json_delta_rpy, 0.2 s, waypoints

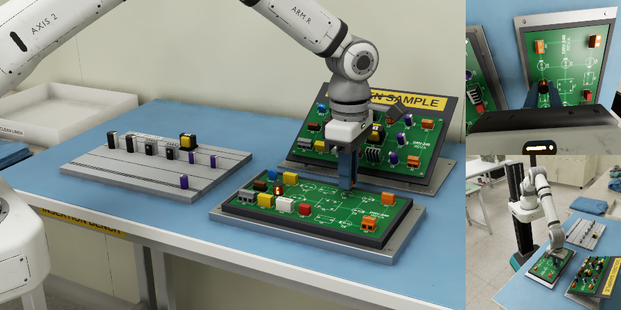R 687 -179 62, -1 0 -100, -91 -41 1, 19. Base. Camera -53 -915 553, 51 76 -39, 82 -57 -5

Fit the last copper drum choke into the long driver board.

{"arm": {"position": {"x": 0.2, "y": 1.0, "z": -6.3}, "grip": 0.00}, "base": {"forward": -0.3, "left": 0.0, "turn_left": 0.0}}
